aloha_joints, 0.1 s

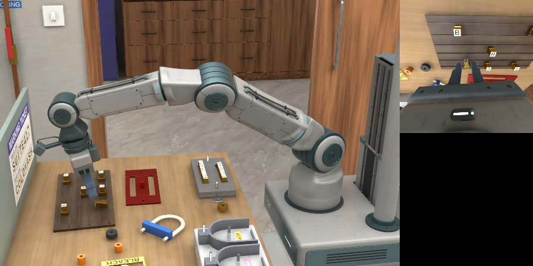R joints -19 51 -31 57 21 88 -15, 670 52 64, -20 -4 -98, 15 -99 1, 24. Torso joints 429. Base. Camera 578 1313 737, -13 -91 -39, -99 14 0
[-0.337, 0.896, -0.534, 1.003, 0.362, 1.529, -0.257, 0.22, 0.429, 0.000, 0.000, 0.000]

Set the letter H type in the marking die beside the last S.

[-0.286, 1.029, -0.510, 0.787, 0.334, 1.764, -0.254, 0.22, 0.429, 0.000, 0.000, 0.000]
